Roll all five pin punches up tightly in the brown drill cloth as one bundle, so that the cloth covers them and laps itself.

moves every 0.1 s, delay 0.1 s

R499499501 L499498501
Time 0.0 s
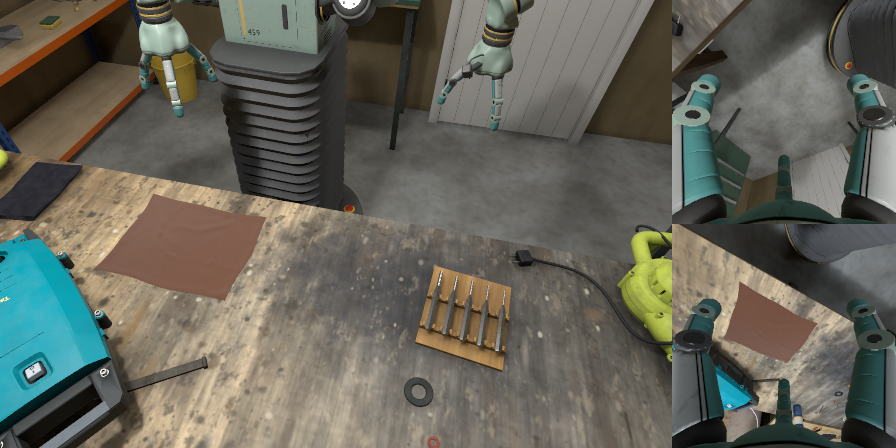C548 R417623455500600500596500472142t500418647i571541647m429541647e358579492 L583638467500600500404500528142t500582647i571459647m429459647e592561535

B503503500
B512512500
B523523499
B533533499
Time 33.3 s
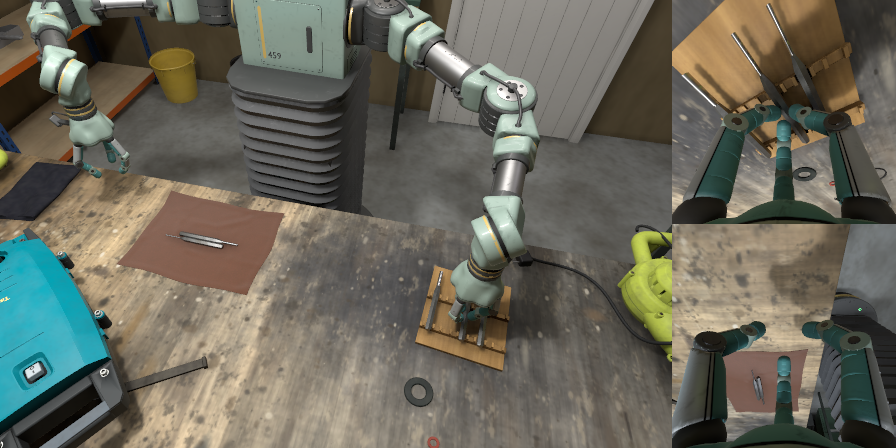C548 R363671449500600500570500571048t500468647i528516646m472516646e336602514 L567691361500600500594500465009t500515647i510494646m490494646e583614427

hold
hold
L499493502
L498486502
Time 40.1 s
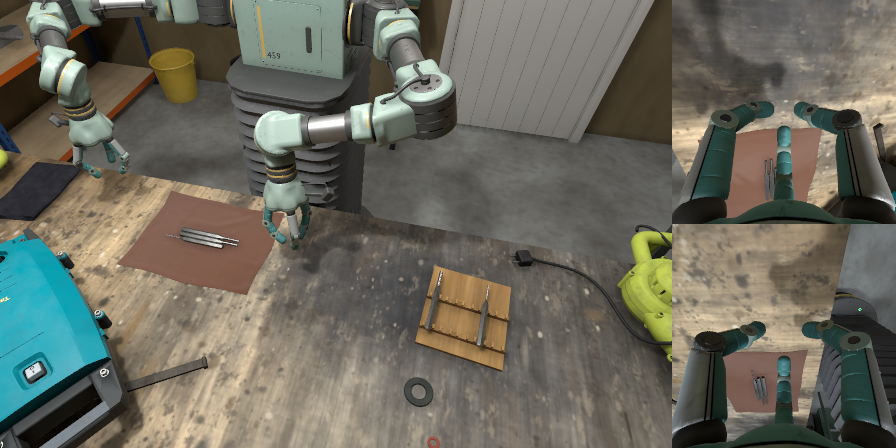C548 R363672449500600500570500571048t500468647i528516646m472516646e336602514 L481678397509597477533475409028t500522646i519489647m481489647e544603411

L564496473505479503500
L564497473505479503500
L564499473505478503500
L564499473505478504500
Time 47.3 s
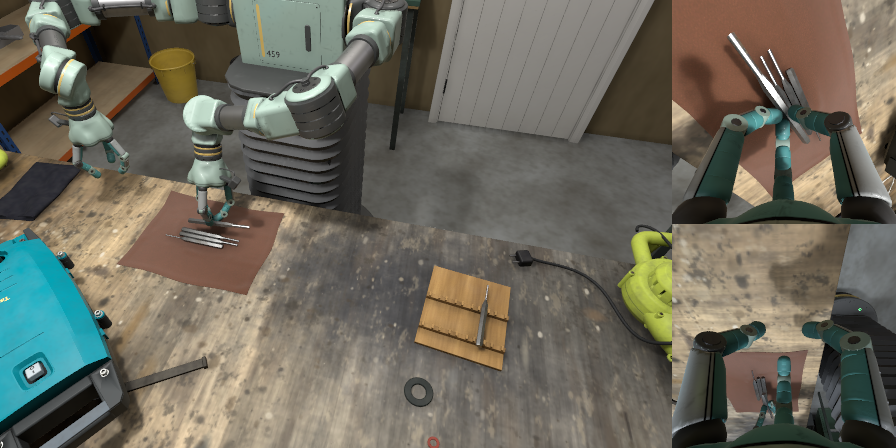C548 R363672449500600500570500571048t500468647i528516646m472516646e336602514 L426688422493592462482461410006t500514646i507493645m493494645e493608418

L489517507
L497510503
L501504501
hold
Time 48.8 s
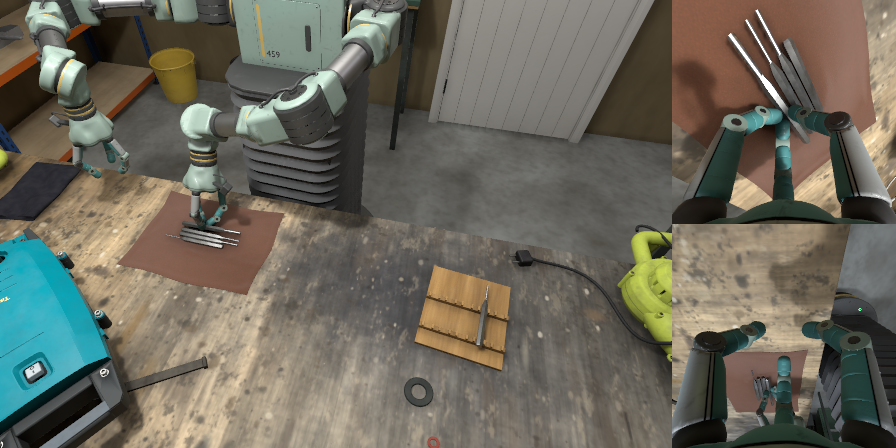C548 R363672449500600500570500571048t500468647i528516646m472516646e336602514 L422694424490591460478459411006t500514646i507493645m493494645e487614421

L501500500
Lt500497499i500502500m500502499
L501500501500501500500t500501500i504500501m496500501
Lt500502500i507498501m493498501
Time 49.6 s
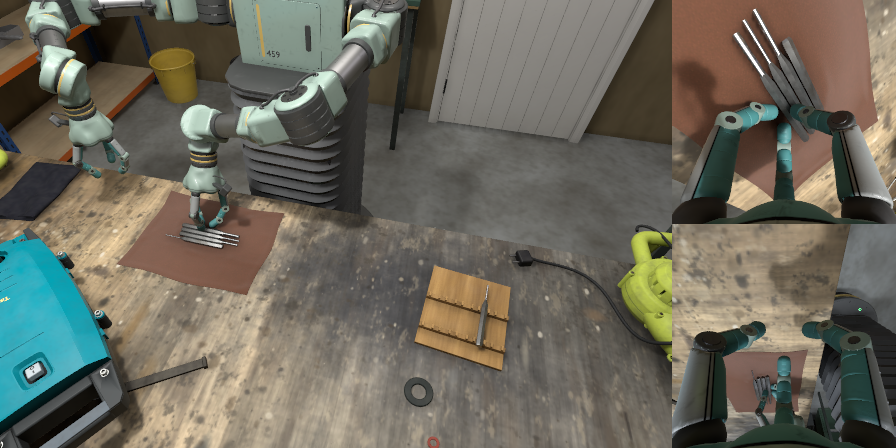C548 R363672449500600500570500571048t500468647i528516646m472516646e336602514 L422695424490591461477459412018t500517646i514491646m485492646e487614421

L513485497t500505500i504498500m496497500
L528479492
L542475486500499500500
L554476480501494500500
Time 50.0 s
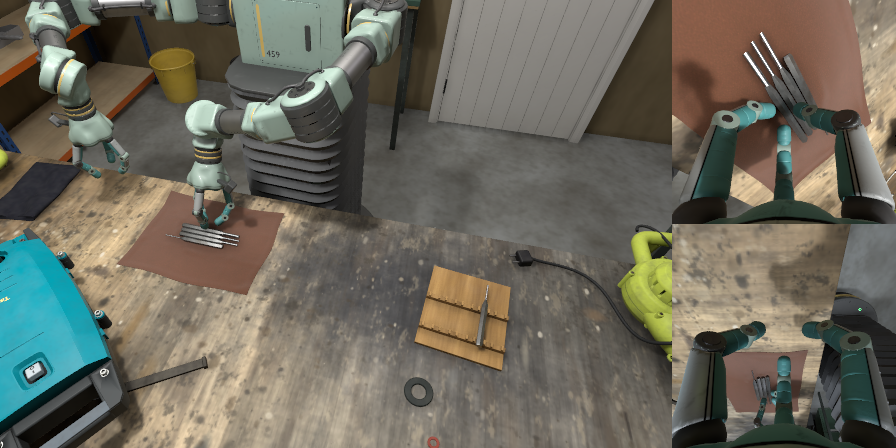C548 R363672449500600500570500571048t500468647i528516646m472516646e336602514 L427690423490591461476459412026t500521646i518490646m482490646e491611419

L560479477503489499500
L562483475505485499500
L563485474505483499500
L563487473505481499500e559488491
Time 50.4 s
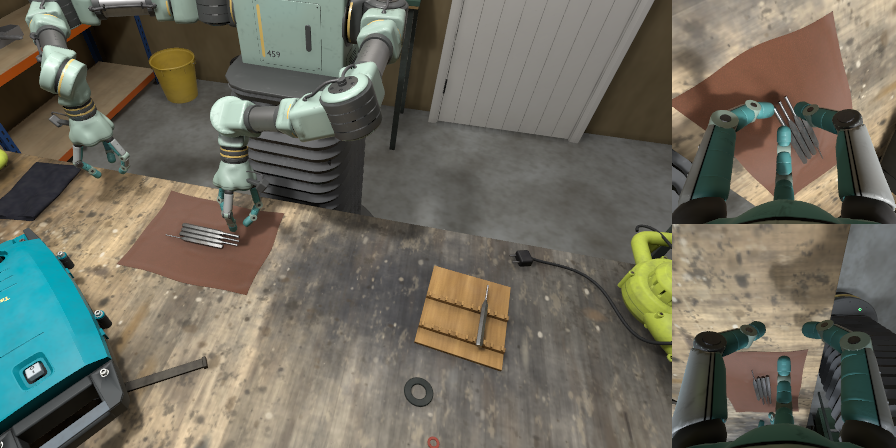C548 R363672449500600500570500571048t500468647i528516646m472516646e336602514 L447683414495593463487463408028t500522646i518489646m481489646e508605413

L564489473505481500500
L563490473505481500500
L564491473505481500500
L564492472506480500500
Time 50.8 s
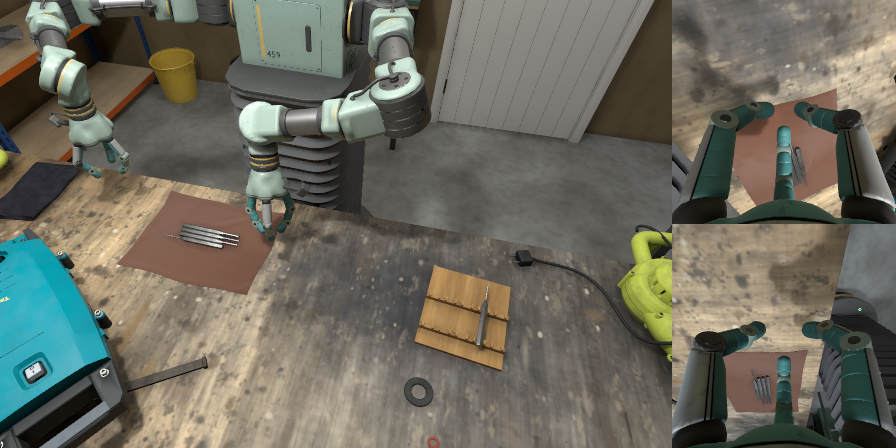C548 R363672449500600500570500571048t500468647i528516646m472516646e336602514 L468680405503595468508468406028t500522646i518489646m481489646e529601410

L564493472506480501500
L563493471505481501500
L564494472505481502500
L564495472505481502500
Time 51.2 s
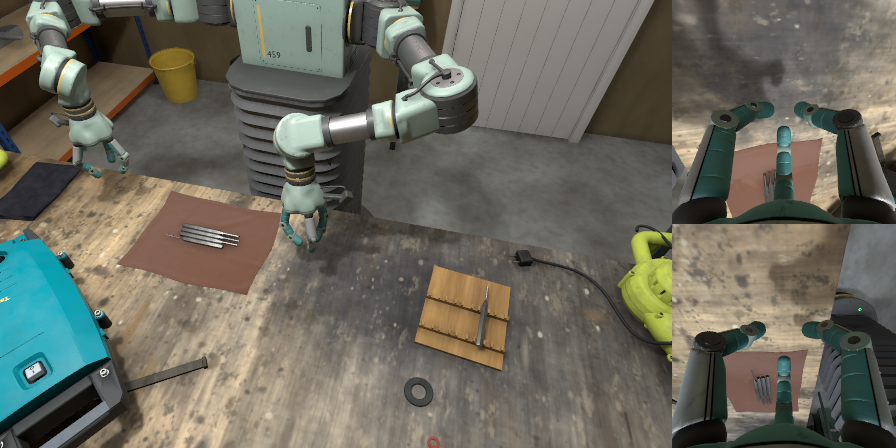C548 R363672449500600500570500571048t500468647i528516646m472516646e336602514 L490678396508597476530475408028t500522646i518489646m481489646e550601413

L564496472505481502500
L564497472504481502500
L564497472504481502500
L564498472504481503500e534500518
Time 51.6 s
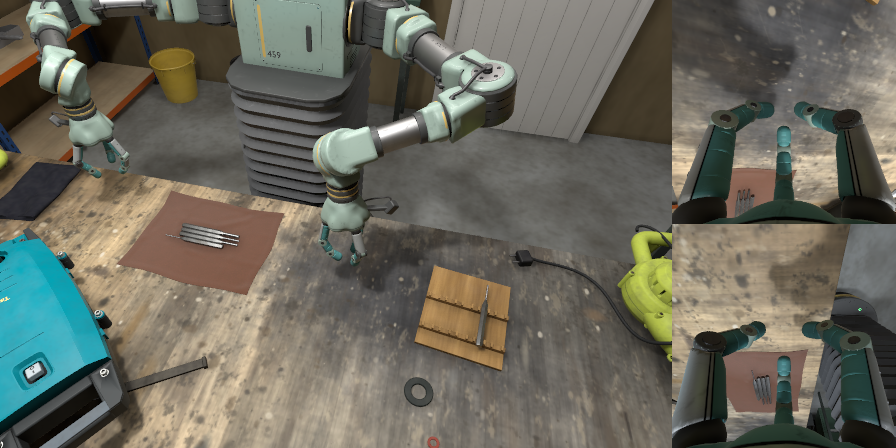C548 R363672449500600500570500571048t500468647i528516646m472516646e336602514 L511677386510598484551481416028t500522646i518489646m481489646e568601419

L564498472504481503500
L564499471504481503500
L564500472504481503500
L564501472503481504500
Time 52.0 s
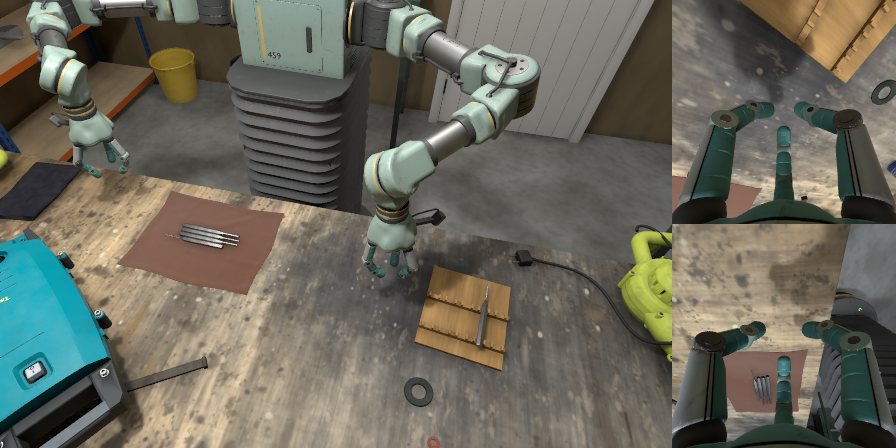C548 R363672449500600500570500571048t500468647i528516646m472516646e336602514 L533677376509599491569487429028t500522646i518489646m481489646e579602425

L564503472503481504500
L564504472502481504500
L563506472502481504500
L561509473502482504500
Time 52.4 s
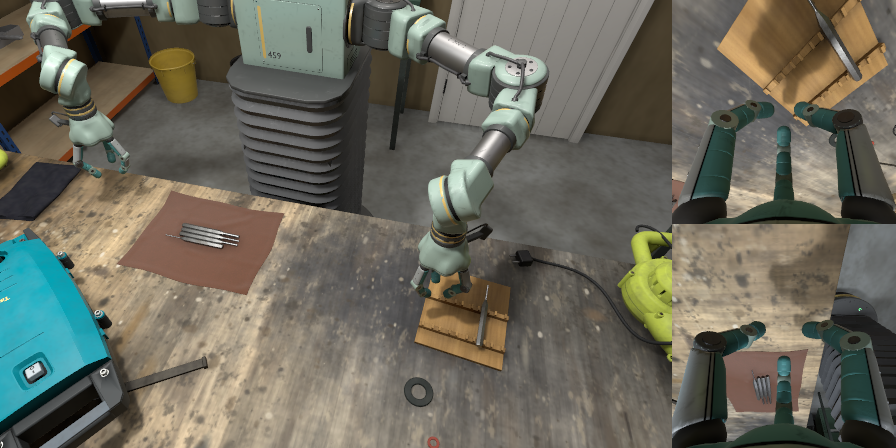C548 R363671449500600500570500571048t500468647i528516646m472516646e336602514 L554678366505600497584494445028t500522646i518489646m481489646e585604429

L557513476502483504500
L544515481501486503500
L530514488500489502500
L516510494
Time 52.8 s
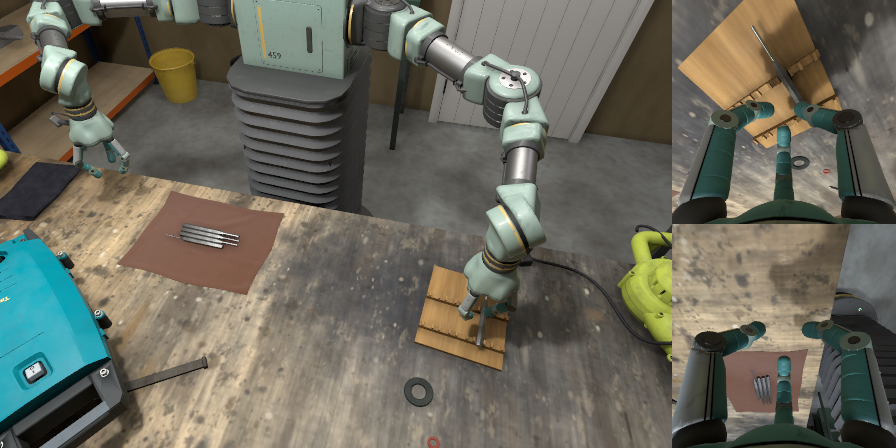C548 R363671449500600500570500571048t500468647i528516646m472516646e336602514 L572683358501600500593499462028t500522646i518489646m481489646e583608427

hold
hold
L500498502500500500500
hold
hold
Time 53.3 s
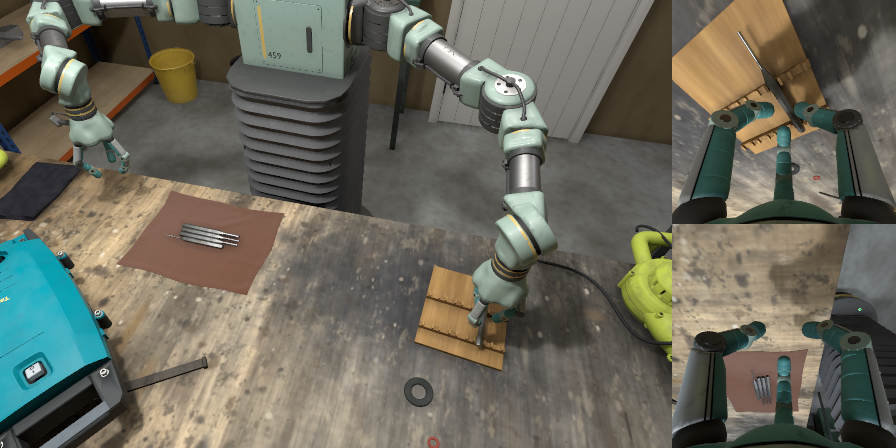C548 R363671449500600500570500571048t500468647i528516646m472516646e336602514 L575685357500600500594500466028t500522646i518489646m481489646e581610426

hold
hold
hold
L498498501
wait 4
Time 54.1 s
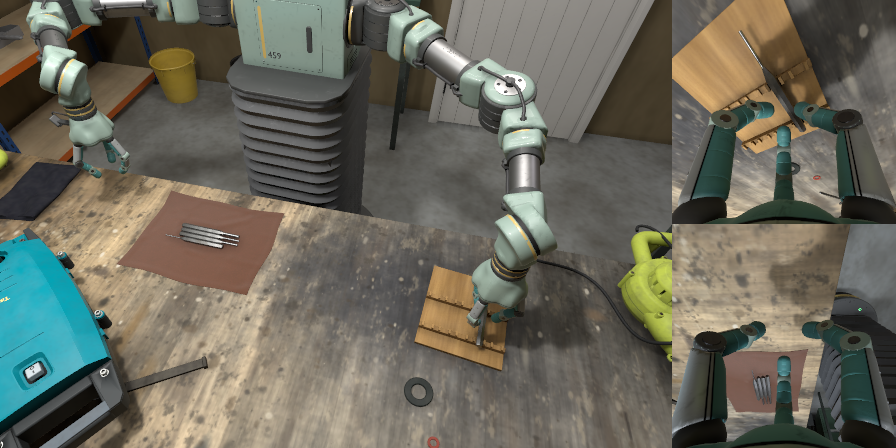C548 R363671449500600500570500571048t500468647i528516646m472516646e336602514 L574685357500600500594500466028t500522646i518489646m481489646e581610426

L500503503
L500507505
L500510505
L500510503
L499509502
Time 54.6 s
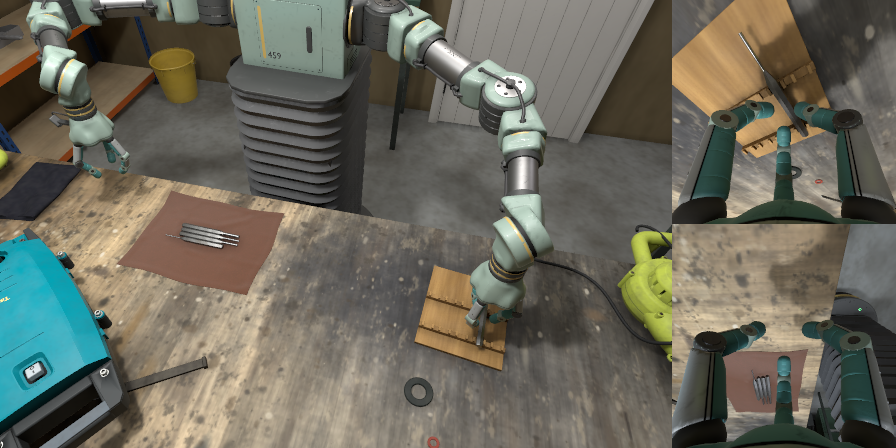C548 R363671449500600500570500571048t500468647i528516646m472516646e336602514 L574688358500600500594500466028t500522646i518489646m481489646e581611426

L499507501
hold
L500501501
hold
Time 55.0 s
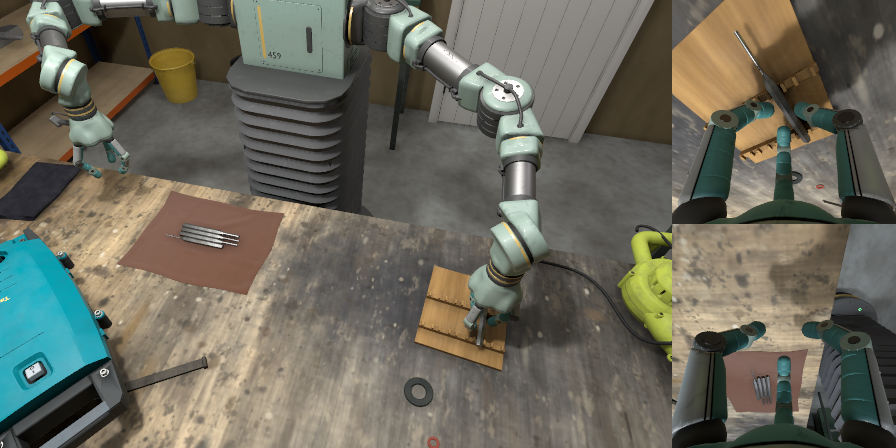C548 R363671449500600500570500571048t500468647i528516646m472516646e336602514 L574691358500600500594500466028t500522646i518489646m481489646e581613426

Lt500496500i497502500m503502500
Lm504502500
Lt500495500i496502500m504502500
Lt500495500i496502500m504503500
Lt500496500i496502500m504503500
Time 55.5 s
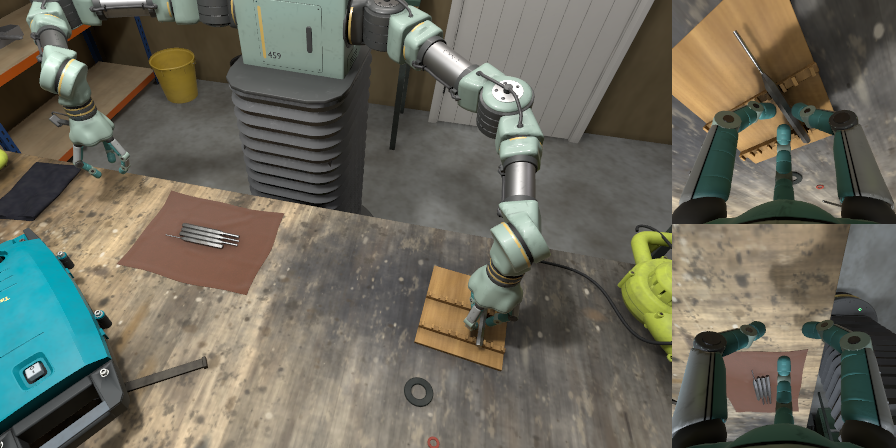C548 R363671449500600500570500571048t500468647i528516646m472516646e336602514 L574691358500600500594500466021t500518646i516491646m484491647e581613426

Lt500495500i496502500m504503500
Lt500501500i496502500m505502500
Lt500501500i496502500m504502500
Lt500494497i494504497m507504496
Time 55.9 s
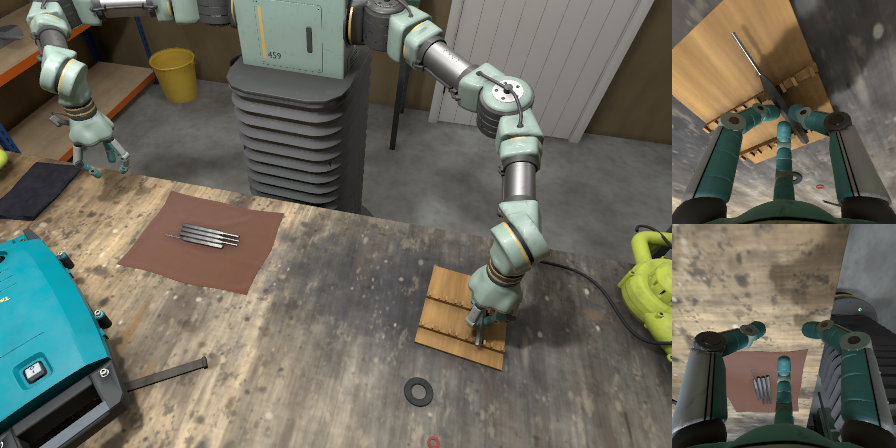C548 R363671449500600500570500571048t500468647i528516646m472516646e336602514 L574691358500600500594500466012t500515647i512493646m488493647e581613426

L500499502t500492497i494504496
hold
hold
Lm503504498
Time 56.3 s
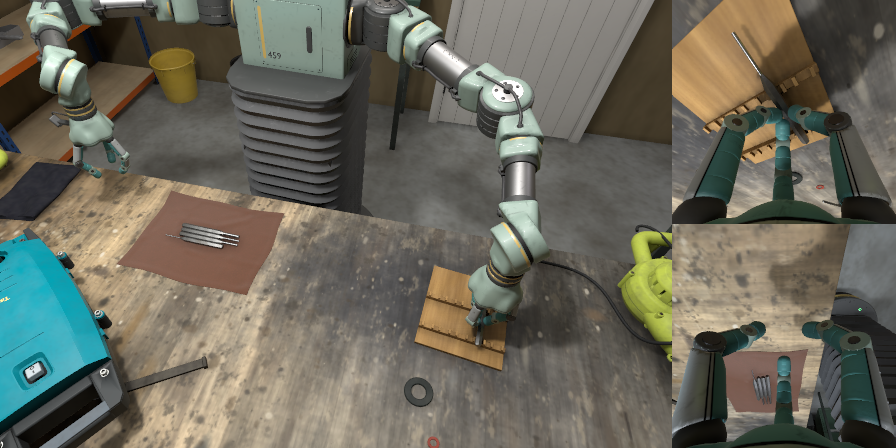C548 R363671449500600500570500571048t500468647i528516646m472516646e336602514 L574691358500600500594500466006t500514646i508494645m492494645e581613426

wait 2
L500493501
L498486502
L492476505
L482469509500502500500
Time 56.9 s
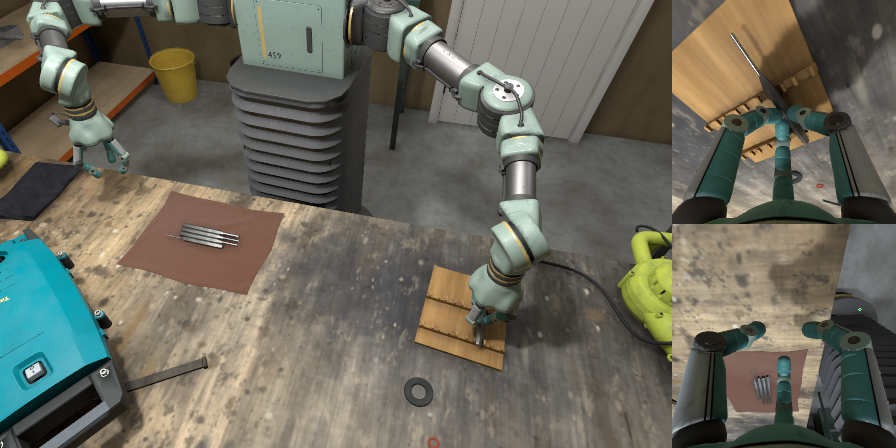C548 R363671449500600500570500571048t500468647i528516646m472516646e336602514 L574689358500600500594500466006t500514646i508493645m493494645e581612426

L465471515500506500500
L450477521500512499500
L439486526500516499500
L435490527499518499500
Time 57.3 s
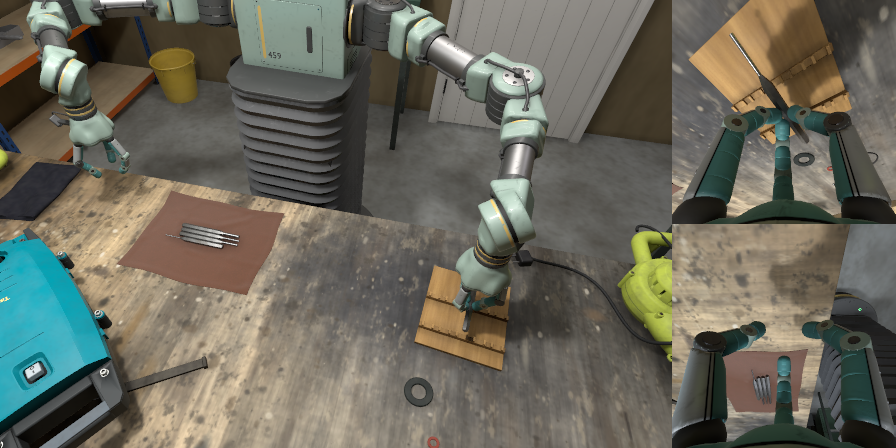C548 R363671449500600500570500571048t500468647i528516646m472516646e336602514 L565681362500600500592500460006t500513646i508493645m493494645e584607428

L435493527499518500500e490492493
L435494527500518500500
L435495528500518500500
L435496528500519500500
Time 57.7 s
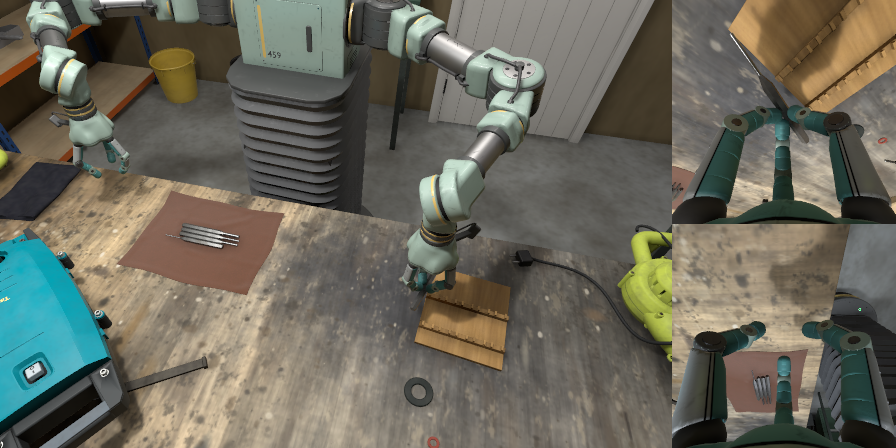C548 R363671449500600500570500571048t500468647i528516646m472516646e336602514 L543678371502600499581498442006t500513646i508493645m493494645e583604427

L435496528499519500500
L435496527499519500500
L435497527499518500500
L436498527500518500500
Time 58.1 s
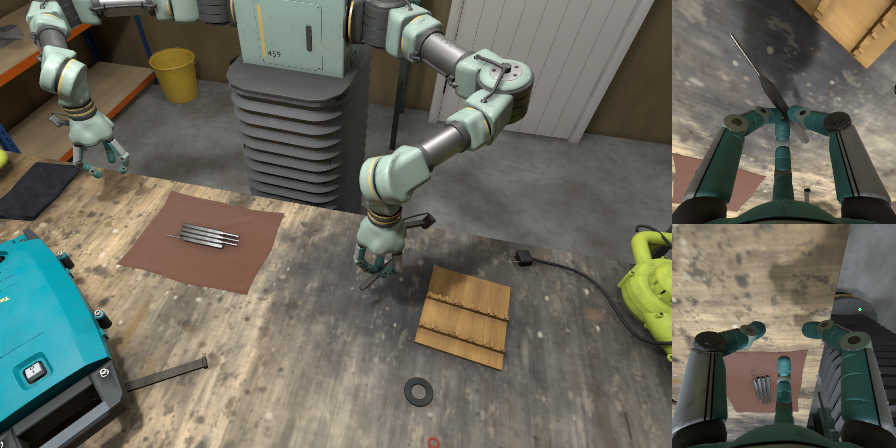C548 R363672449500600500570500571048t500468647i528516646m472516646e336602514 L521677380502600498567497425006t500513646i508493645m493494645e575603422

L436499527500518500500
L436499527500519500500
L435500528499519500500e450498483
L436500528499518500500
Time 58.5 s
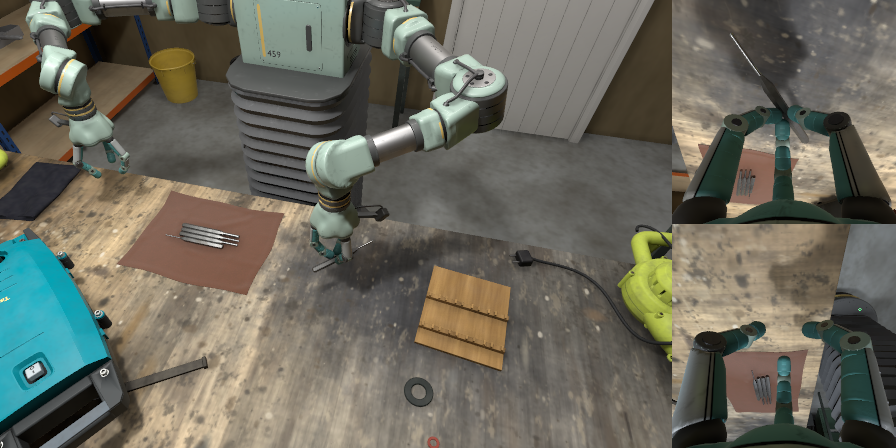C548 R363672449500600500570500571048t500468647i528516646m472516646e336602514 L499677388502600497549497413006t500513646i508493645m493494645e562603416

L436501528499518500500
L436501527499518500500
L436502527499519500500
L436503527499519500500
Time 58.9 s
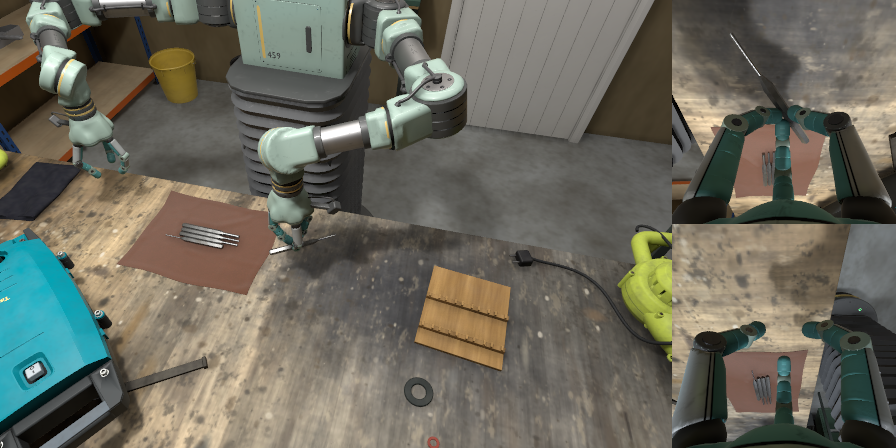C548 R363672449500600500570500571048t500468647i528516646m472516646e336602514 L476678397502600496529495404006t500513646i508493645m493494645e543603411

L437503527499519500500
L437504527499518500500
L437505527500518501500
L437507527500518501500
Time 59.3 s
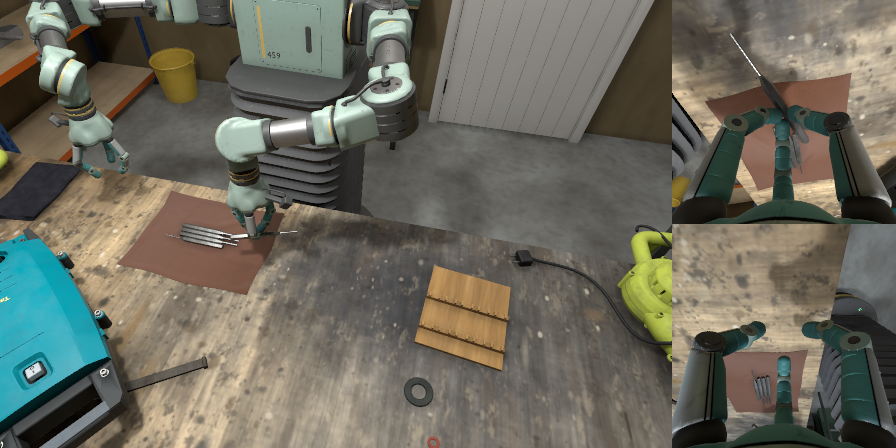C548 R363672449500600500570500571048t500468647i528516646m472516646e336602514 L454680406501600494507494400006t500513646i508493645m493494645e522604410

L438509527499518501500
L439512526499518501500
L447517523499515501500
L457520519499512501500
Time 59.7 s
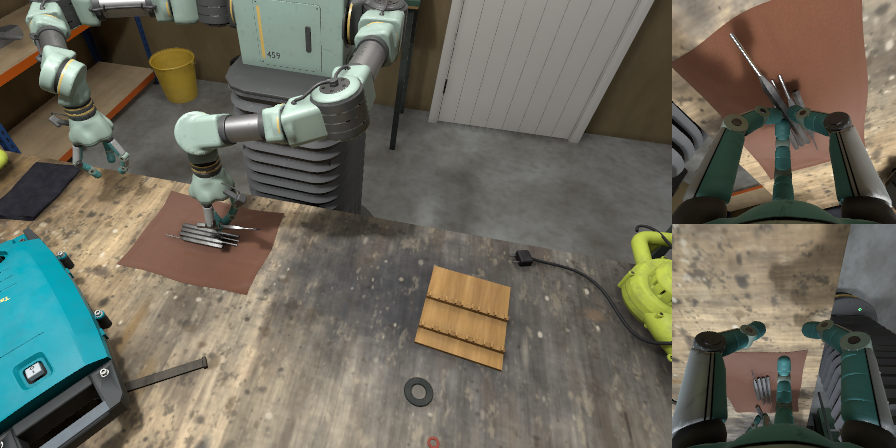C548 R363672449500600500570500571048t500468647i528516646m472516646e336602514 L433683415499600494486494401006t500513646i508493645m493494645e501607415

L474520512
L488516506
L497510502
hold
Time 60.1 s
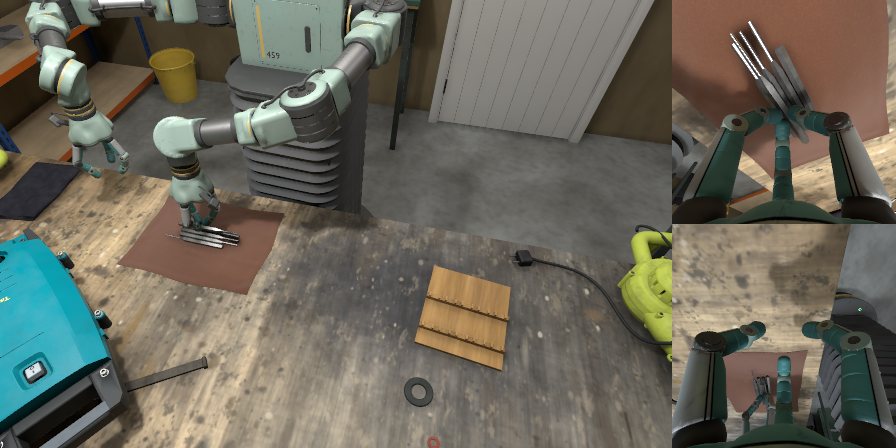C548 R363672449500600500570500571048t500468647i528516646m472516646e336602514 L421690420498600493476493403006t500513646i508493645m493493645e490612419

L501500501500500500500
hold
hold
hold
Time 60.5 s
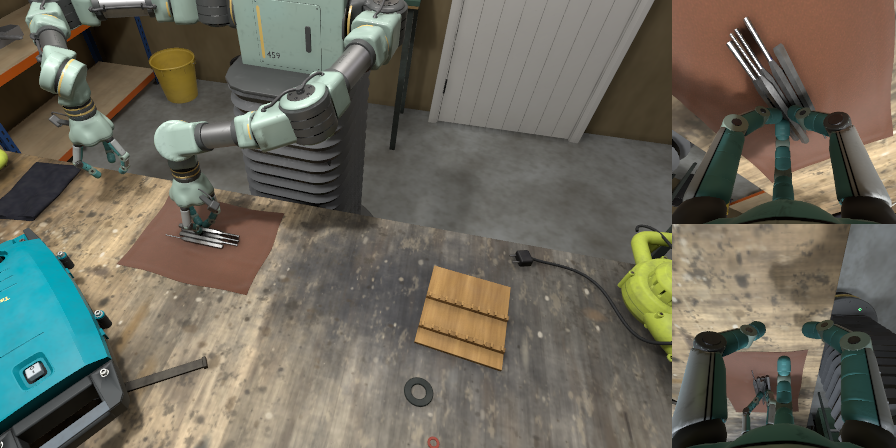C548 R363672449500600500570500571048t500468647i528516646m472516646e336602514 L420692420498600493476493403006t500513646i508493645m493494645e489613420

hold
hold
L503498500
hold
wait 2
